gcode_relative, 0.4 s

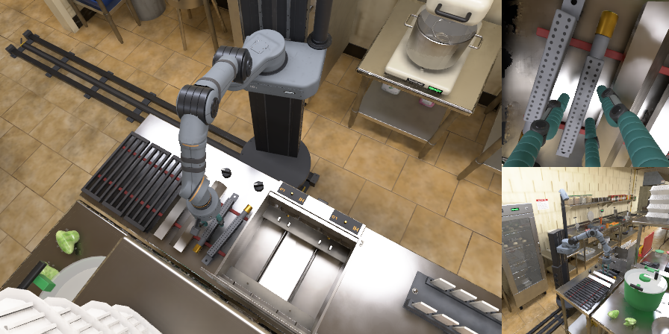R 609 -69 920, -1 0 -100, 67 -75 0, 51. Base. Camera 904 242 2072, -41 -18 -89, -26 96 -8

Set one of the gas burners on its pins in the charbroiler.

G91 G1 X0.0 Y0.0 Z-10.9 A0.0 B0.1 C0.0 S50.5
